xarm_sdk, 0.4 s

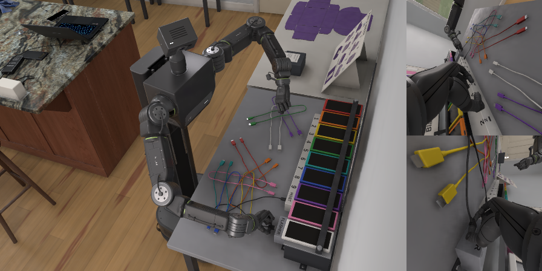R 610 -239 20, 64 23 -73, -36 93 -1, 5, tips 15 26 91, 15 50 93, 5 38 52, -9 37 47, -19 35 43. L 409 255 140, 34 7 -94, -20 98 0, 15, tips 14 -20 90, 14 -59 91, 5 -37 62, -8 -34 55, -18 -33 50. Base. Camera 984 -962 1370, -47 52 -71, 81 57 -11
right.set_servo_cartesian([610.5, -239.5, 20.3, -179.2, 42.8, -158.6])
right.set_gripper_position(53)
right.move_thumb(14.7, 26.2, 91.1)
right.move_index(14.8, 50.0, 92.7)
right.move_middle(5.2, 37.7, 52.3)
right.move_ring(-8.7, 36.8, 46.7)
right.move_little(-18.9, 35.0, 42.6)
left.set_servo_cartesian([409.0, 255.5, 140.4, 179.9, 20.1, -168.7])
left.set_gripper_position(163)
left.move_thumb(14.2, -19.8, 90.1)
left.move_index(14.0, -59.0, 91.4)
left.move_middle(5.5, -36.6, 61.9)
left.move_ring(-8.0, -33.6, 55.1)
left.move_little(-18.0, -32.7, 50.1)
base.move(0.0, 0.0, 0.0)

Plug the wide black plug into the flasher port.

right.set_servo_cartesian([615.7, -239.8, 19.0, -178.9, 43.0, -158.7])
right.set_gripper_position(0)
right.move_thumb(16.1, 40.8, 83.6)
right.move_index(18.2, 35.4, 84.0)
right.move_middle(5.2, 38.3, 51.6)
right.move_ring(-8.7, 36.8, 46.1)
right.move_little(-18.6, 34.9, 42.7)
left.set_gripper_position(164)
left.move_thumb(14.1, -18.9, 90.1)
left.move_index(13.8, -59.0, 91.2)
left.move_middle(5.5, -36.4, 61.8)
left.move_ring(-8.0, -33.7, 54.9)
left.move_little(-17.8, -32.7, 50.1)
